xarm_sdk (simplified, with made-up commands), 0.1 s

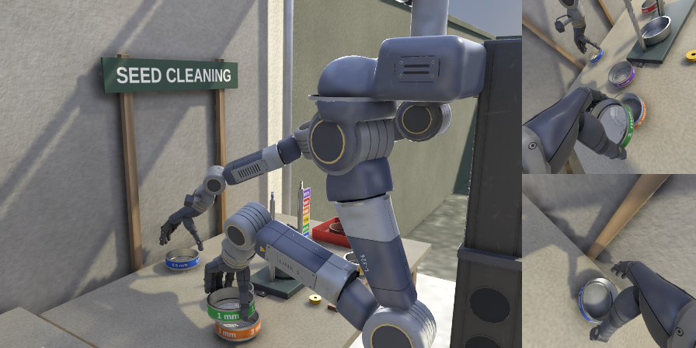R 723 -67 67, 0 1 -100, 98 19 0, 96, tips 15 -18 119, 21 113 120, 4 112 122, -13 113 118, -29 111 98. L 351 160 95, 0 0 -100, -86 51 0, 96, tips 14 10 123, 21 -104 125, 3 -100 126, -12 -97 122, -27 -96 107. Base. Camera -183 843 561, 55 -81 -21, -83 -56 0
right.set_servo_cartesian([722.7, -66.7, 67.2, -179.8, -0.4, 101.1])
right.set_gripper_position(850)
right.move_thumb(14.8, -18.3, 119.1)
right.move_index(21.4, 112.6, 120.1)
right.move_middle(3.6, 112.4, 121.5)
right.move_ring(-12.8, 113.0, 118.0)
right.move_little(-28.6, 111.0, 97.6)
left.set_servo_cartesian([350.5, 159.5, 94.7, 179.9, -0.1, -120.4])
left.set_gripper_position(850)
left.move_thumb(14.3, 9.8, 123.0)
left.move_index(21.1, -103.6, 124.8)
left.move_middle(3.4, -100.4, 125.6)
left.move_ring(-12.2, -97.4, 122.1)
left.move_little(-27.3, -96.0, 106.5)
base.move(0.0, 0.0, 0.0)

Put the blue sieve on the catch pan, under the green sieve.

right.set_servo_cartesian([725.7, -68.9, 60.7, -179.9, 0.1, 99.2])
right.move_thumb(14.7, -18.4, 119.0)
right.move_index(21.4, 113.2, 119.9)
right.move_middle(3.7, 112.2, 121.6)
right.move_ring(-12.7, 113.2, 117.9)
right.move_little(-28.7, 111.3, 97.2)
left.set_servo_cartesian([350.4, 159.7, 95.0, 179.8, -0.1, -120.4])
left.set_gripper_position(724)
left.move_thumb(13.4, -27.7, 124.7)
left.move_index(20.3, -81.0, 128.7)
left.move_middle(4.0, -82.1, 125.4)
left.move_ring(-11.1, -89.4, 122.7)
left.move_little(-27.6, -97.2, 105.4)
base.move(0.1, -0.2, 0.0)
